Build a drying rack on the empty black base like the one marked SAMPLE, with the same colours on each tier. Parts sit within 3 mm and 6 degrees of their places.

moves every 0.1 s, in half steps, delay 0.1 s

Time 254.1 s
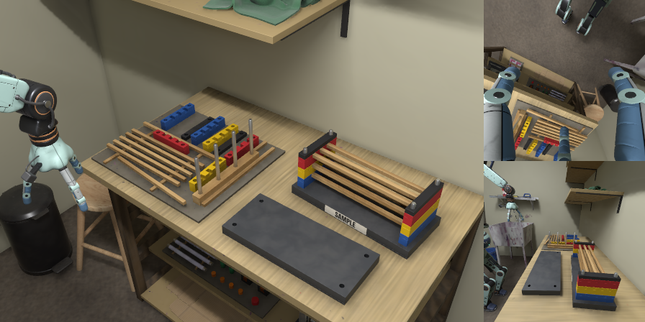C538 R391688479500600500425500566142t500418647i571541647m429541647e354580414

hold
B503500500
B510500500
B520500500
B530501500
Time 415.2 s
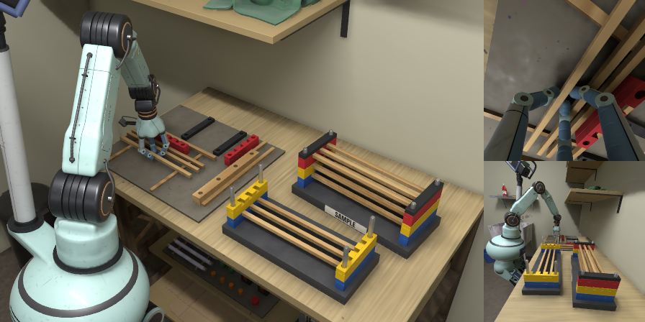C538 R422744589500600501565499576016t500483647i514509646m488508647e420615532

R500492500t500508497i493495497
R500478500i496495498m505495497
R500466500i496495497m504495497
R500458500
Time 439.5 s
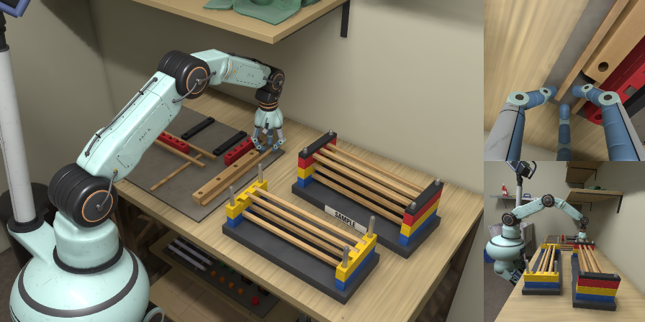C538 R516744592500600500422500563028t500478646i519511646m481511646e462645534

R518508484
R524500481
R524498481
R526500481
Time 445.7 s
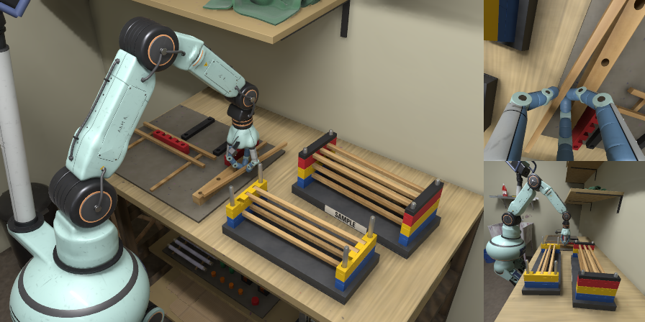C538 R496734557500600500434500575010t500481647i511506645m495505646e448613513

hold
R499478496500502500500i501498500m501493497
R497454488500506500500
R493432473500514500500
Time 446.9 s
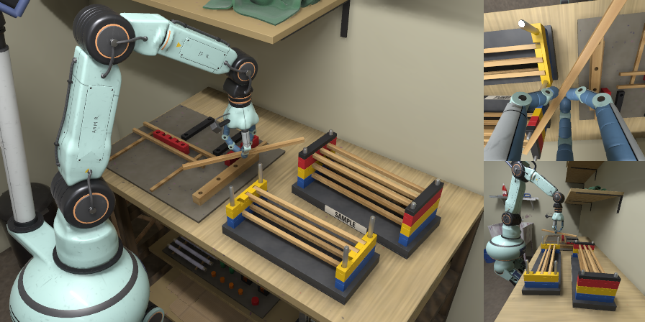C538 R498700529500600498483502598010t500481647i511505645m494505646e430598493

R561502424496552499500
R568518429496548499500
R570526431498548498500
R566534431498546496500
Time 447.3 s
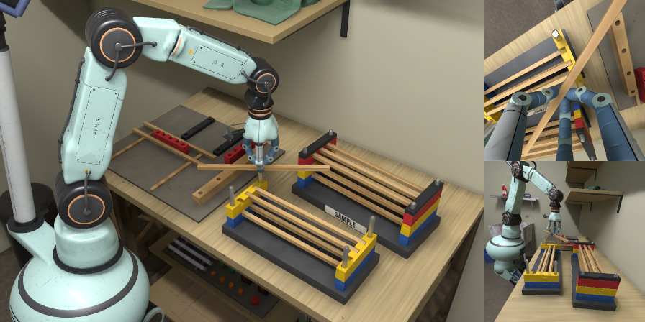C538 R512703513500600496521504598010t500481647i511505645m494505646e438601492

R564536429496544497500
R557538424496542497500
R549536421496540497500
R538536419496536497500
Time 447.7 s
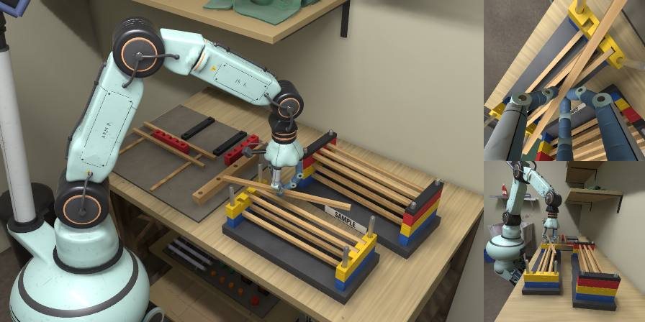C538 R526712494500600493553506584010t500481647i511505645m494505646e450605490

R528534422498532496500
R517532439498524496500
R508526465498514498500
R504516483
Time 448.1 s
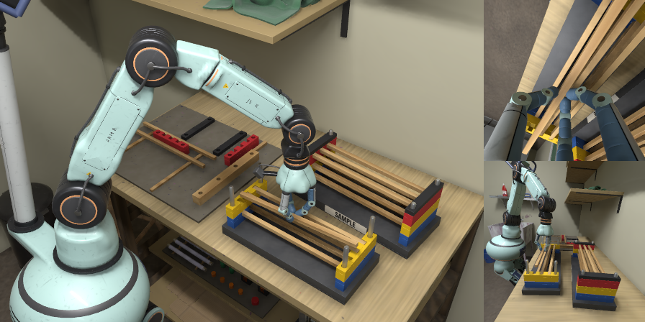C538 R529718483500600492565506575010t500481647i511505645m494505646e456608486

hold
hold
hold
R500510500
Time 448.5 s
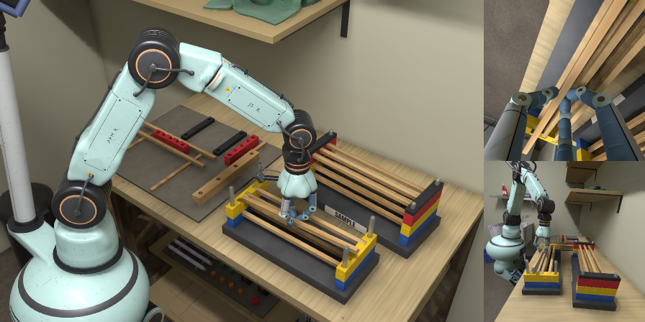C538 R529718482500600492566506575010t500481647i511505645m494505646e456608486

R500518500
R496518497
R491512493
R488508498502500502500
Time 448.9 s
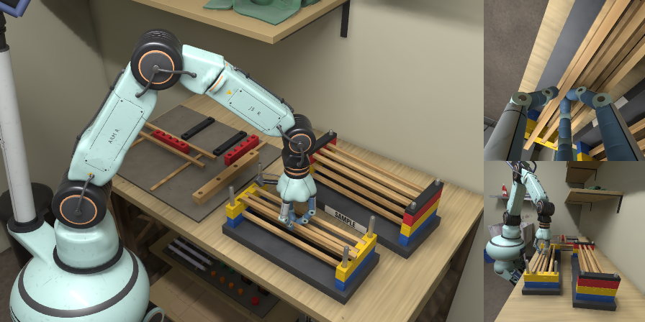C538 R528722482500600492566506575010t500481647i511505645m494505646e457609486

R489506505504500503500
R497506504505500507500
R502506502507500509500
R506504503507500507500t500507497i502497500m501494499
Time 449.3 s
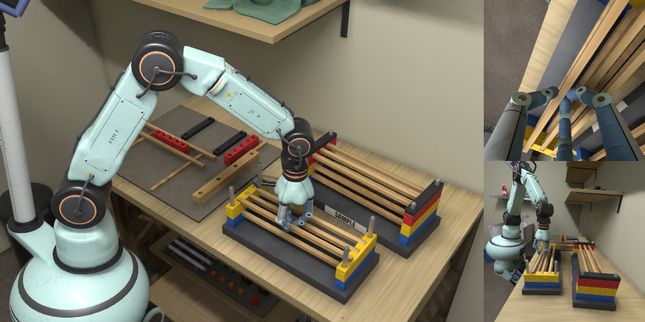C538 R527723482495600496565506575010t500481647i511506645m494505646e459610485

R506504503
R502508502500500500500
R498512498498500496500
R498510496
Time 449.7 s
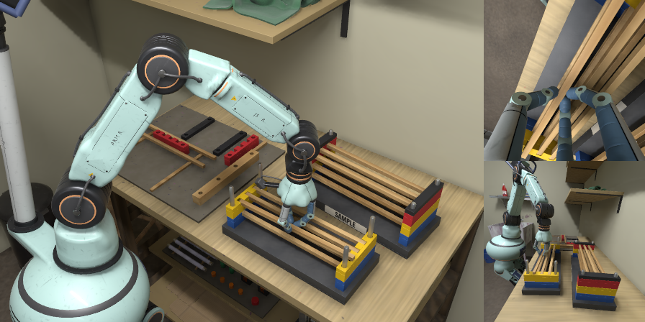C538 R528724483495600497565506576010t500481647i512505645m495505646e460611485

R500508498
Ri500498499
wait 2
R500498498
R500488498
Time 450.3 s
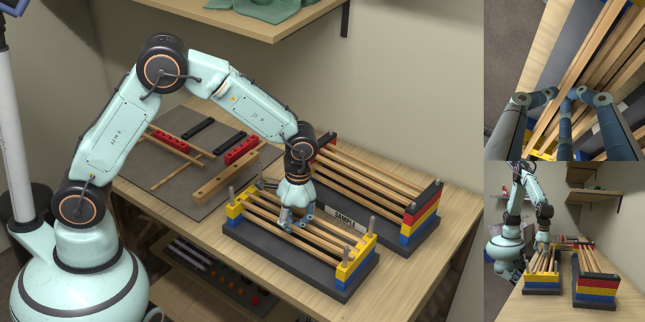C538 R528725483495600496565506575010t500482646i513505645m495505646e460611485

R500480498
R500476500498500498500
R504478501495500495500
R510484501493500491500
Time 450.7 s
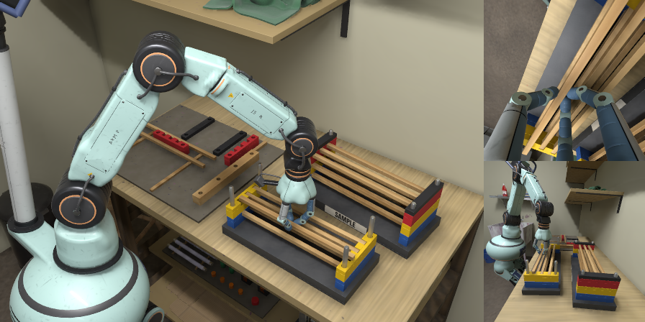C538 R528720482497600495565506575010t500481647i513505645m495505646e457609486

R508492501493500493500
hold
R500500500
hold
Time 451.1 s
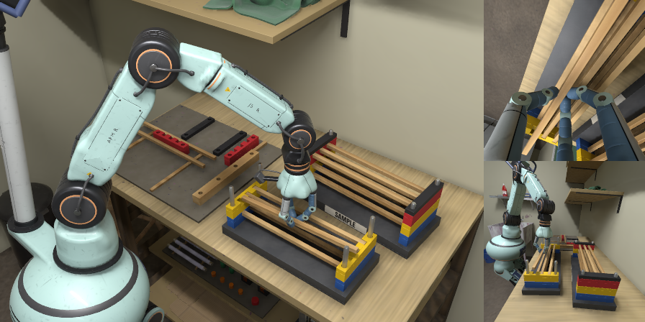C538 R529719482501600492566506575010t500481647i513505645m495505646e456609486

hold
R502508500
R502518500
R497518494
R489512491
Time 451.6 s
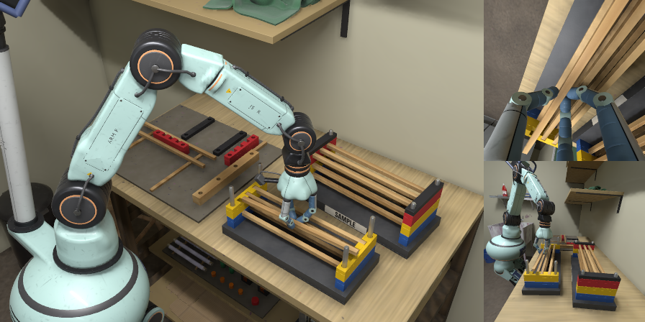C538 R529721482500600492566506575010t500481647i513505645m495505646e457609486

R484508498502500502500
R481506510505500505500
R491506509507500507500
R501506504507500509500i496499498m505495496
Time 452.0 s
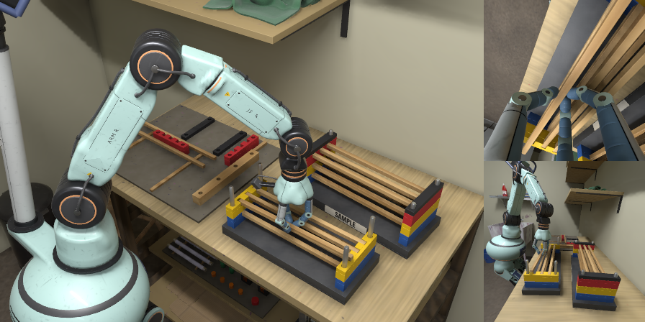C538 R526723483498600494566506575010t500481647i513506645m495505646e457609486

R506504503507500507500
R509504505
R506508501500500500500
R503512494498500496500t500506498i499498500m503494498
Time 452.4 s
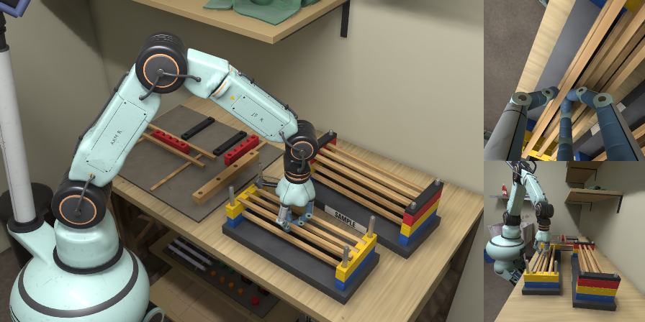C538 R527724483494600497565506576009t500482646i511506644m496506645e460611485

R499510494498500496500
hold
Rm500493498
R500504498
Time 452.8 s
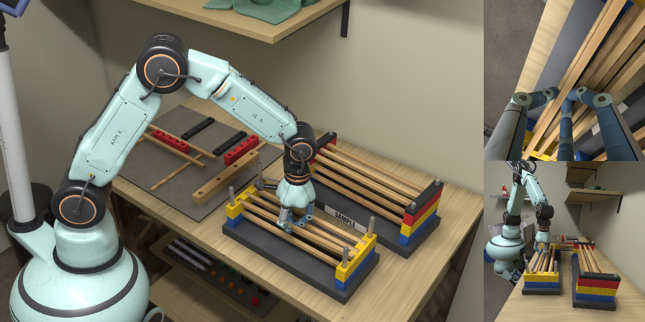C538 R528725483496600496565505576009t500482647i511506645m497506645e460611485

hold
R501504496
R503504496
hold
R502504498m499494499
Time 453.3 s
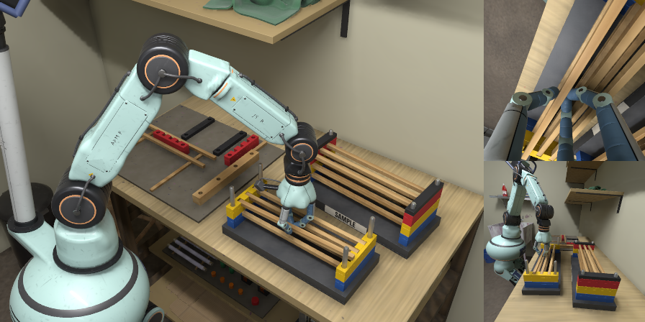C538 R528725482496600496565505576008t500482647i511506645m497505645e460611485

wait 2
Rt500503499m499497500
Rt500499500i499500500m501500500
Rt500498500i502501500m498501500
R500504498t500496500i504502500m496502500
Rt500496500i503501500
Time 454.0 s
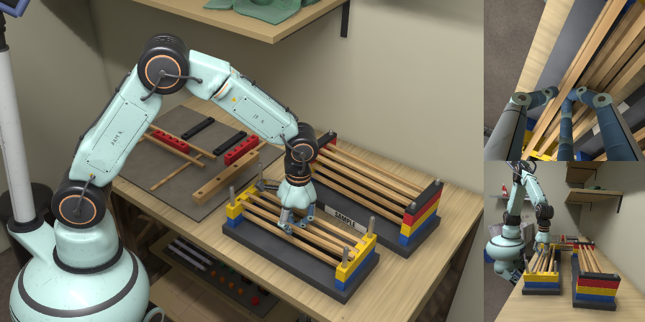C538 R528726482496600496565506576011t500480647i512507645m497507645e461612485

Ri502501500
Rt500501500m498501500
Ri502501501m491503501
R500486500i502502501m490503501
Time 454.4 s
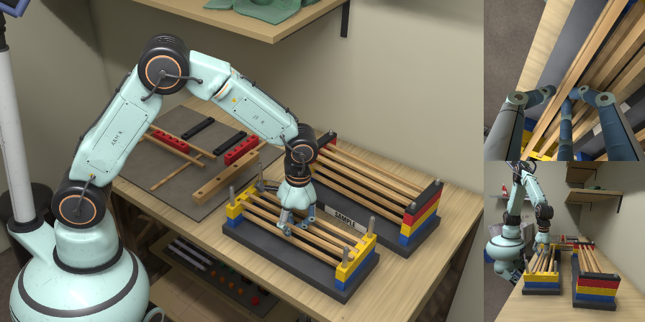C538 R528726482496600496565506575017t500478647i514508645m493508645e461612485

R500464500t500501500i503502502
R500450500i502502501m495501501
R500450500m497500501
R500464500
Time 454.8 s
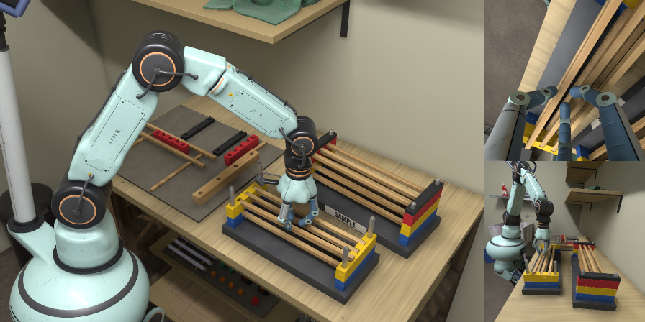C538 R528718482496600496565505575024t500479647i517510646m484510646e456608485

R500484500
hold
hold
R500492498503498496500t500499500i502501500m498501500
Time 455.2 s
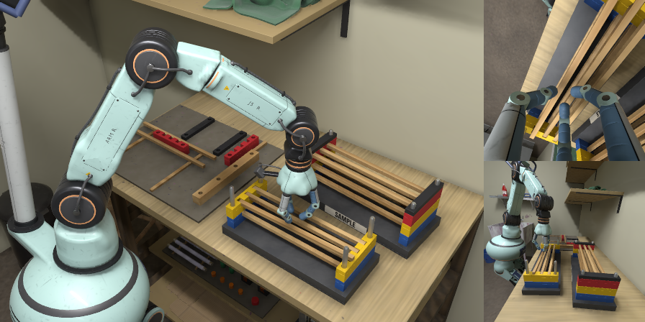C538 R528715482496600496565505575025t500479647i517510646m483510647e455608485

R498486496507494489500
R498488496
hold
R502500500502500500500
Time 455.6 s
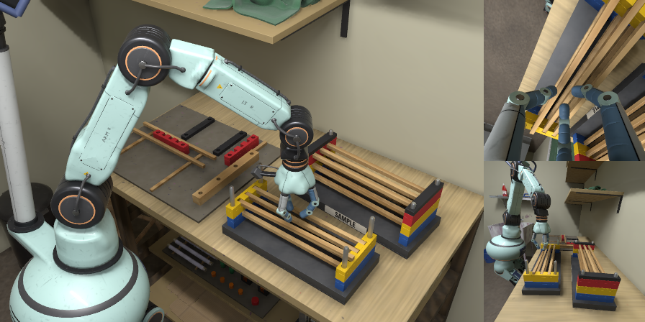C538 R528712481501600499563500577028t500478647i519511646m481511647e452606484

R500500500
hold
hold
hold
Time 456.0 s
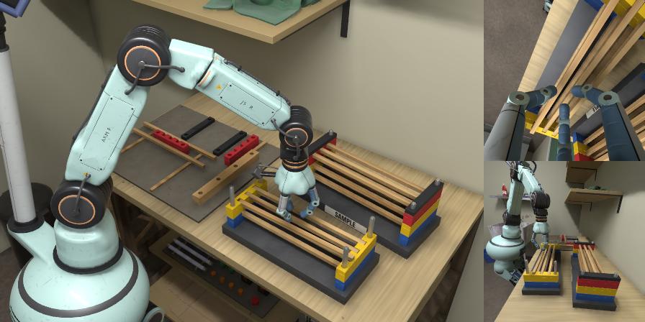C538 R528712481501600500563499577028t500478647i519511646m481511647e452606484

R500516500
R500532500
R500540500
R500540500
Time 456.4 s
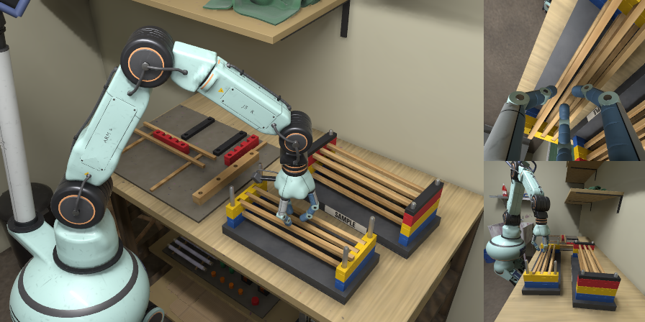C538 R528718481501600500563499577028t500478647i519511646m481511647e455607484

R498536500
R500526500
R500514498
hold
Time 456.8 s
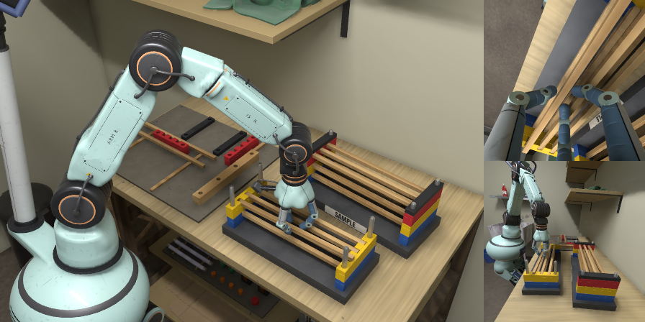C538 R528724481501600500563499577028t500478647i519511646m481511647e457609484

R498500500
Rt500506500i496498500m504497500
R500500500
Rt500506500i496498500m504497500
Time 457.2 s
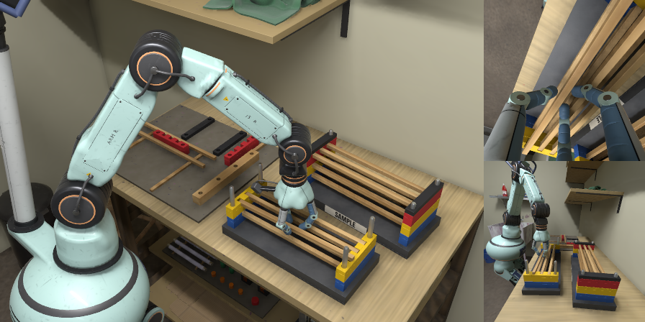C538 R528724481501600500563499577021t500483647i516510647m484509647e457609484

Rt500506500i496498500m505498500
Rt500501499i496497500m501500500
Ri496497500
Ri495496500
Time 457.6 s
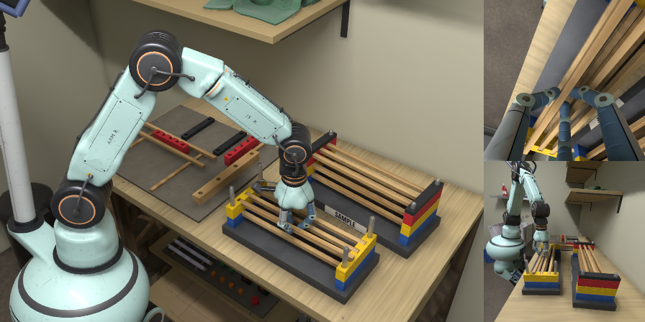C538 R528724481501600500563499577018t500483647i514509647m485509647e457609484

Ri495496499
Ri494496499
Ri494495499
Rt500501500i494495499m499500500
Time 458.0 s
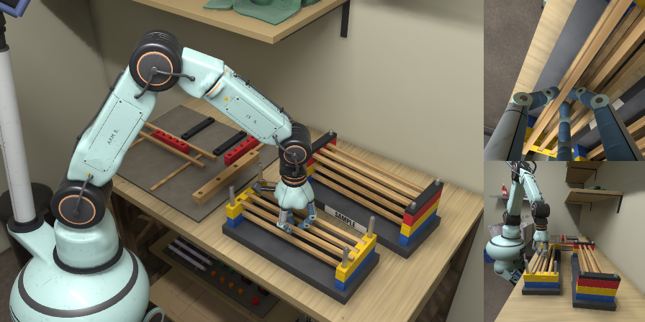C538 R528724481501600500563499577016t500482647i510507648m485509647e457609484

Ri494495499
Rt500504498i495495496m504497498
Rt500507497i492494494m508495496
R500498500
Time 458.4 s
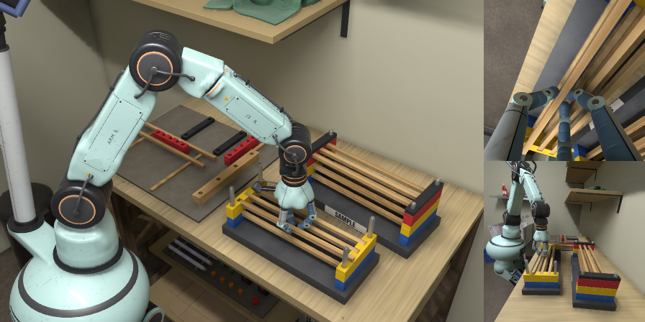C538 R528724481501600500563499577011t500482647i506506647m487507646e457609484

R500484500t500507497
R500472500i496494497m502498499
R500480500
hold
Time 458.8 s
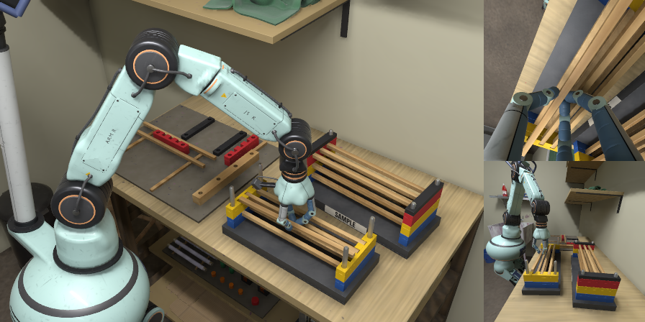C538 R527720481501600500563499577009t500482647i505506646m490507645e455608484

hold
R502498504494500501500
R505494505490498503500i497493497m501497499
R505494507490498503500
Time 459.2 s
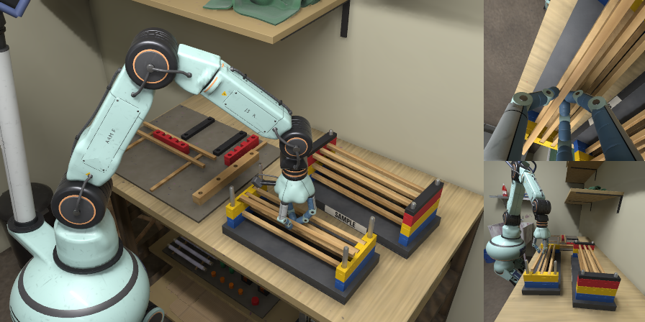C538 R528719482500600496563504578009t500482647i505506646m490506645e456608485

R503496508490500501500
R502498504
hold
R500500500
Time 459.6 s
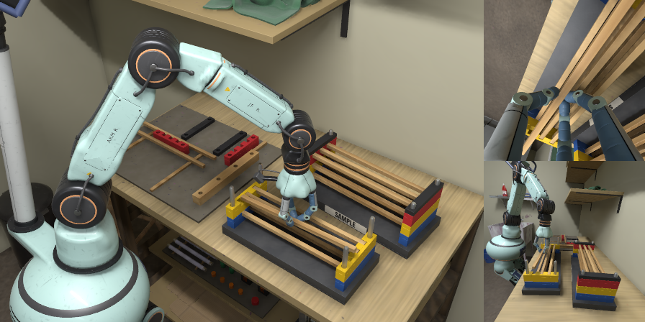C538 R529719483499600492563506577009t500482647i505506646m490506645e456609486

hold
Rt500508497i498492498m501497500
R500510500500498500500
R500518500
R495518495
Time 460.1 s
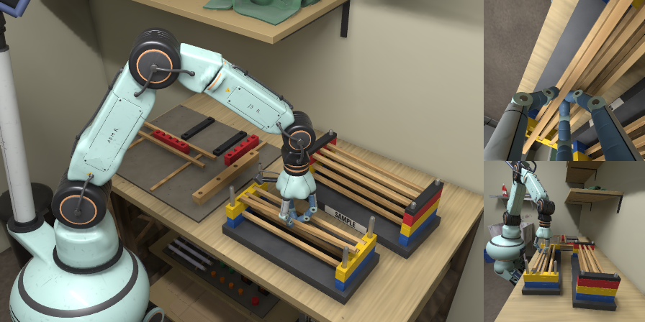C538 R529721483499600492562506578009t500482647i505506647m490506645e457609486

R491512491
R488508498502500502500
R489506507505500505500
R495506507505500509500
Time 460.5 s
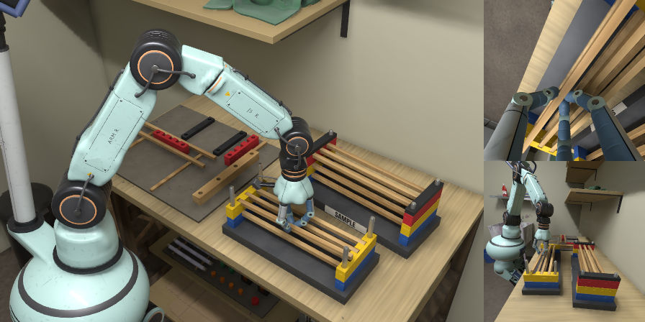C538 R526723482497600494562506578009t500482647i505506647m490506645e457609486

R502506502507498509500
R506504501507498507500
R506504503502500504500
R502508502500502500500
